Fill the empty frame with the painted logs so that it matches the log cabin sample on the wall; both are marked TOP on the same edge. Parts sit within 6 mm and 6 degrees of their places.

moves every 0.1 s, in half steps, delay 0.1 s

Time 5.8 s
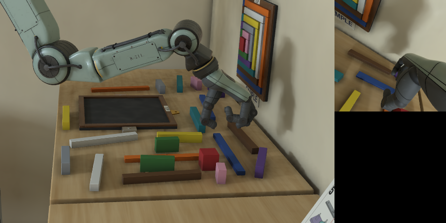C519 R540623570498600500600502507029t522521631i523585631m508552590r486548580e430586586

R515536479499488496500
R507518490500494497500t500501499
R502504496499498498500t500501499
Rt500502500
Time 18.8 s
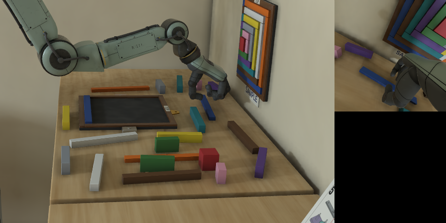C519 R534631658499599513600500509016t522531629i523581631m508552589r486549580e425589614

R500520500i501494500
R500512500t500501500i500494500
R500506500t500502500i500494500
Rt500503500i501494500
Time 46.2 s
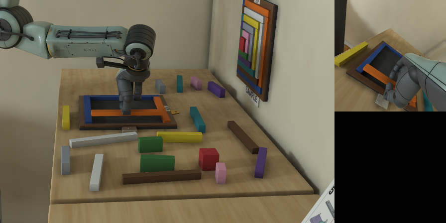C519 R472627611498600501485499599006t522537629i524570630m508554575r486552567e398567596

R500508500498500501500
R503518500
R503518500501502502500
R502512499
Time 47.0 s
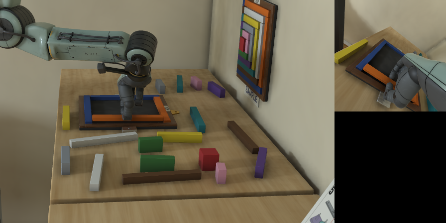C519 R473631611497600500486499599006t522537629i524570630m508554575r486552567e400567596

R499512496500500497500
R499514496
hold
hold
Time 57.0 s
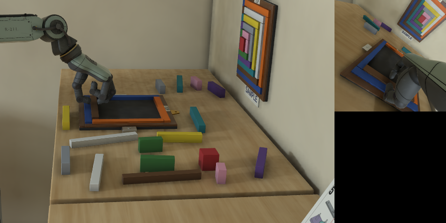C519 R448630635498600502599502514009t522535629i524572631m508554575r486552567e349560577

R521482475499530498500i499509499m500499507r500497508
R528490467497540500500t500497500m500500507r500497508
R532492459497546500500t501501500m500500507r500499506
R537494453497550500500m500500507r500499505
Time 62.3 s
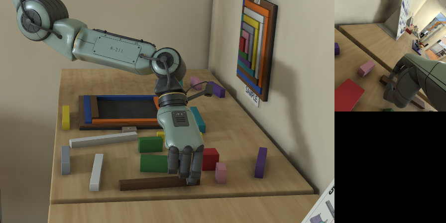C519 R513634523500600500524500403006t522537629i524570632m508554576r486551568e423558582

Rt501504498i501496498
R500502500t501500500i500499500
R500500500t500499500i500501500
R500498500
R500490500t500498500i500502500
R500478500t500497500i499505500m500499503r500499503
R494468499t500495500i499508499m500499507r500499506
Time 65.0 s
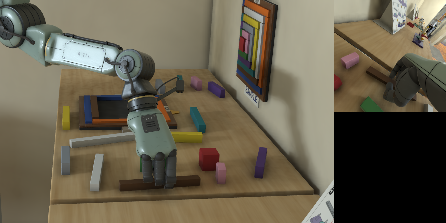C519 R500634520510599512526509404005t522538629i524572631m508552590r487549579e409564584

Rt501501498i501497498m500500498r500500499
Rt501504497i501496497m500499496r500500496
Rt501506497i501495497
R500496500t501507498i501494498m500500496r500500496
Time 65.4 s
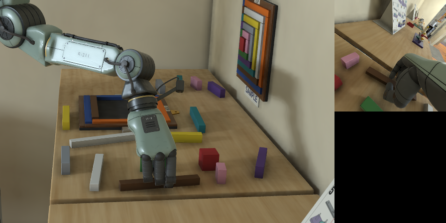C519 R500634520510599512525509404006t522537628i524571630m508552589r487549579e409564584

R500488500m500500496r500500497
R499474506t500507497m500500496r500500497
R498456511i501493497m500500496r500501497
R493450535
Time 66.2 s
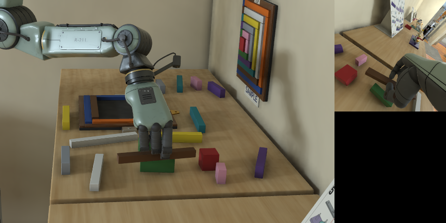C519 R497622534511599511524508403005t522537629i524570631m508552578r487550570e401566591

R476498627501502502500
R476502627m500501499r500501499
R476502627503502500500
R476502627
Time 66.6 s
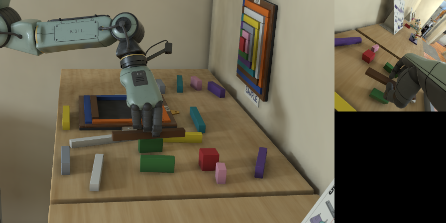C519 R492621558511599510523507403005t522537629i524570631m508553577r487551568e390568598

R476502627503502500500
R476502627
R475504625502502503500
R476502627
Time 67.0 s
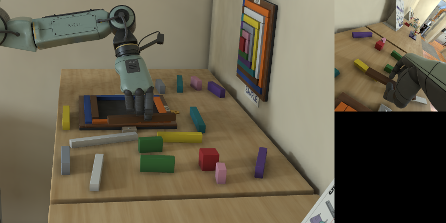C519 R486621590512599510521507402006t522537629i524570631m508554576r486551568e384568599

R476502627504502502500
R475502628
R476500627
R476502627503502500500
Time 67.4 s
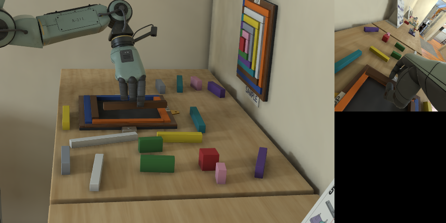C519 R480622617512599510519507402006t522537629i524570631m508554576r486551568e387568602

R477502628
R477504621502502503500
R479508607
R483512585
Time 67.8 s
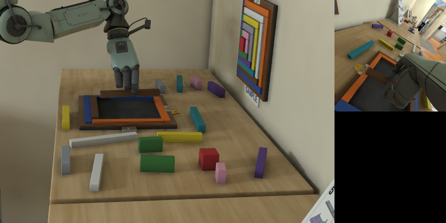C519 R475622644512599509517507402006t522537629i524570631m508554576r486551568e395567611

R488514558
R493512535
R499504516
hold
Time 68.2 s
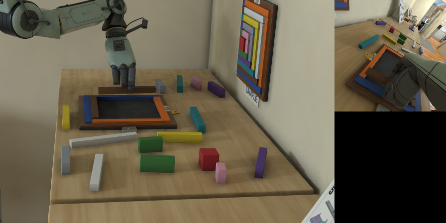C519 R472624658511599510517508402006t522537629i524570631m508554576r486551568e399565618

hold
hold
R497510500500504500500
R496518498500508500500
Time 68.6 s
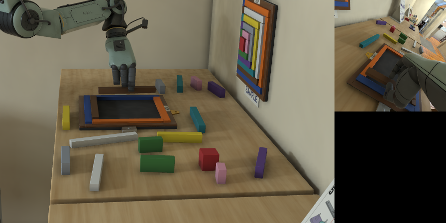C519 R472625659511599510517508402006t522537629i524570631m508554576r486551568e399565618

R499516498
R500512500
R497508500
R493504500
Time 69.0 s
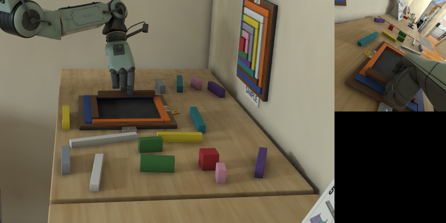C519 R472628658511599510513508401006t522537629i524570631m508554576r486551568e399565619

R494506502
R497512502
R500516503
R500516503
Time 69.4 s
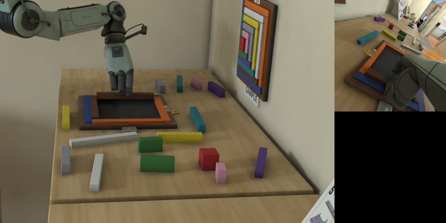C519 R471630659511599510513508401006t522537629i524570631m508554576r486551568e399565619

R501508502
hold
hold
R501502502t501506498i501495498
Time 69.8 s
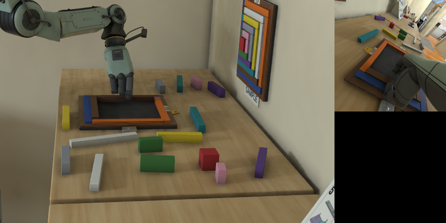C519 R471632659511599510513508401006t522537629i524570631m508554576r486551568e399565619

Rt500502499i500498499
Rt500499500i500501500
R500500500
R500490500t500498500i500501500
R499480498t500498500i500502500
R497474482498498501500t500496500i499507500m500499506r500498505
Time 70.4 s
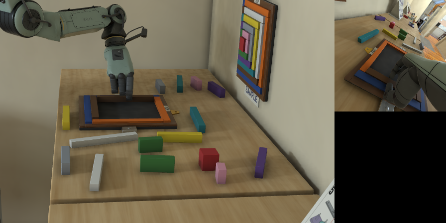C519 R471631659511599510513508401007t522536629i524571631m508554576r486551568e399565619

R496474461498496504500t500494500i499509500m500500507r500497508
R494480435498494507500i499508500m500500507r500497508
R494488410496492508500t500498500m500500507r500499507
R492496394496488508500m500499506
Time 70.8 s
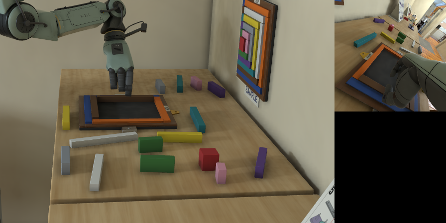C519 R470626653509599510515508402016t522531629i524579631m508553582r487549574e396566614

R489498387493488508500m500499505r500500503
R488498382492488509500
R489500384492488509500r500500501
R489502384492488509500
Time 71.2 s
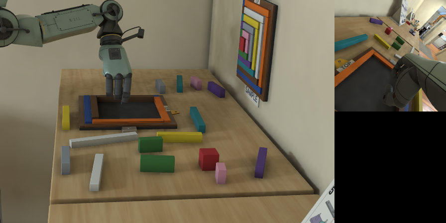C519 R468625626500600506525506403017t522531629i523581631m508552589r487548579e386568602

R489502384493488508500
R489502384492488506500
R489504387490488507500
R490506398490488507500
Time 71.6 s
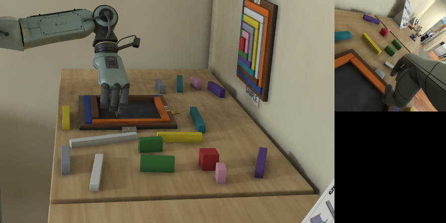C519 R465625600493600502534504406017t522531629i523581631m508552589r487548580e375568596

R492508412491490504500
R494512435492494503500
R496514458494496502500
R499510478
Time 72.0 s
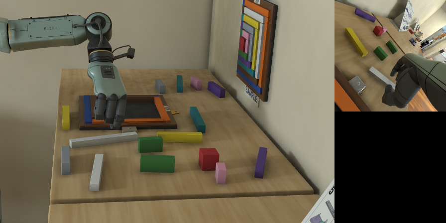C519 R463627581488599497540502408017t522531629i523581631m508552589r487548580e369567597

hold
R500500500
hold
R500502500t500502500i500498500
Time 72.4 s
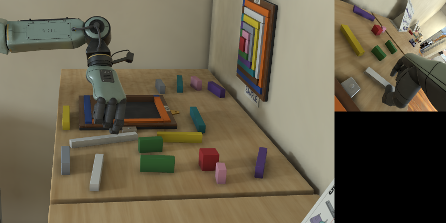C519 R463628578488599495541500409017t522531629i523581631m508552589r487548580e368567597

R500512500t500505500i500495500
R498522501499498498500i500495500
R498524501i500495500
R500520500t500502500i501495500
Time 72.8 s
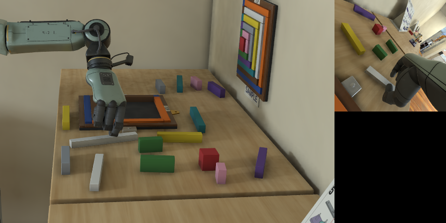C519 R463631578488599494542500409011t522534629i523577631m508552589r487548580e368567597

R500512500i501495500
R500506500t500502500i501495500
R500504500t500503500i500495500
Rt500504500i500495500
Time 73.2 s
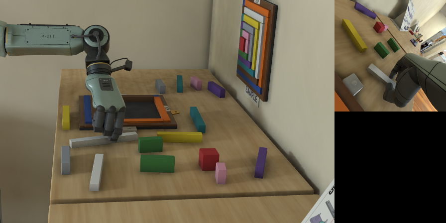C519 R463634578489599494542499409006t522537629i524572631m508552589r487548580e368567597

Rt500500499i500499499
Rt501503498i501496497m500500498r500500498
Rt501506497i501494496m500500496r500500496
Rt501506497
Rt501508497i501493497m500500496r500500496
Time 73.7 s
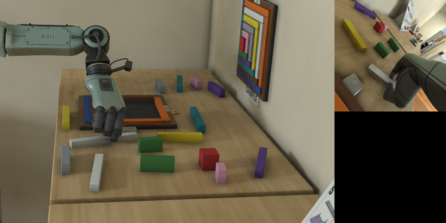C519 R463634578489599494542499409005t522537629i524570631m508552587r487548578e368567597

Rm500500496r500500497
Rm500500496r500500497
R500500500t501507497m500500496r500501497
R500492500
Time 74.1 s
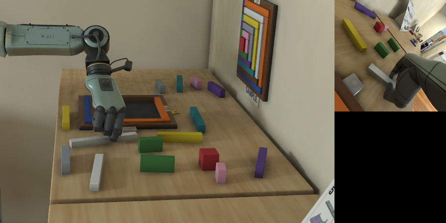C519 R463634578489599494542499409005t522537629i524570631m508552582r487548573e368567597

R501484502m500500496r500501497
R507470512500492500500
R513460528500484500500m500501497r500501497
R522464551500472500500
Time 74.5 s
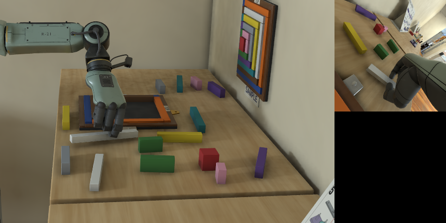C519 R464630579489599494544499410005t522537629i524570631m508552578r487550570e367567597

R532474568498458501500
R538484579498452501500m500501499r500502499
R541490586501448502500
R542496588503446500500
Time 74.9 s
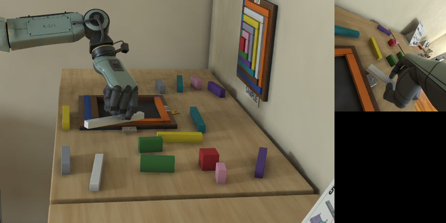C519 R470624593491599490568498426006t522537629i524570631m508554576r486551568e369567595

R541500586503446500500
R541500586502446499500
R542500588502446499500
R542502588503446500500
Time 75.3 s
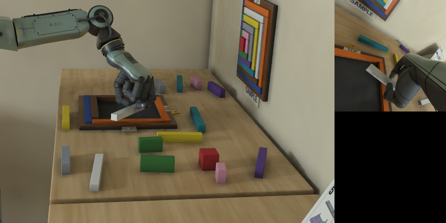C519 R479624612495599486592499460006t522537629i524570631m508554576r486552567e373568595

R543502585503448500500
R537502577502452499500
R532502568502458499500
R525504551503468500500
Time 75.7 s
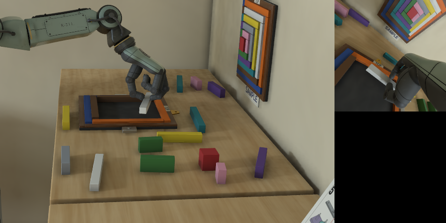C519 R488624631500599485600500498006t522537629i524570631m508554576r486552567e380568598

R518504534503478500500
R509502516
hold
R499500498502500499500
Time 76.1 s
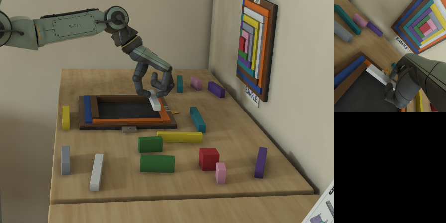C519 R492625639502599486599500515006t522537629i524570631m508554576r486552567e384568600

hold
R500502500503500500500
R503510498507496502500
R505516496511494502500
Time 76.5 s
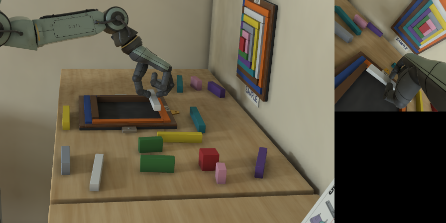C519 R492625639502599487599500515006t522537629i524570631m508554576r486552567e384568600

R503516498
R500512500503500500500
R500506503
R501504504
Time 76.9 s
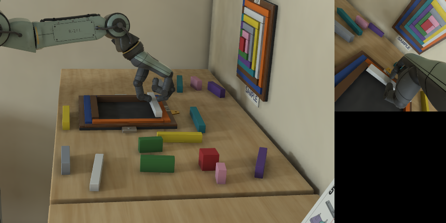C519 R492628639501600492598500518006t522537629i524570631m508554576r486552567e384568600

R502508506
R502512503
R502516499
R503516498
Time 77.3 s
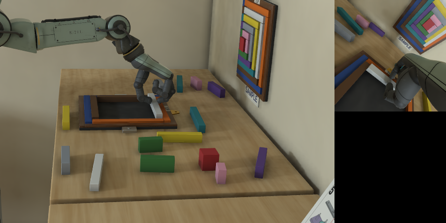C519 R493630640501600492598500518006t522537629i524570631m508554576r486552567e384568600

hold
R500502500
hold
hold
R500502500t500504498i501496498
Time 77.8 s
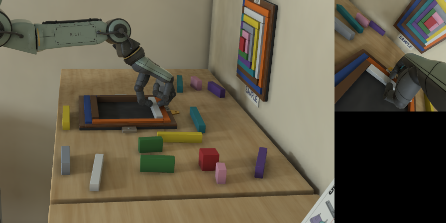C519 R493632640501600492598500518006t522537629i524570631m508554576r486552567e385568600

Rt499500500i500499500
Rt500499500i500501500
R500500500
R500492500t500498500i500502500
R500482497t500498500
R499474481t500495500i499507500m500499505r500498504
R493472460500502500500i499508500m500499507r500499506
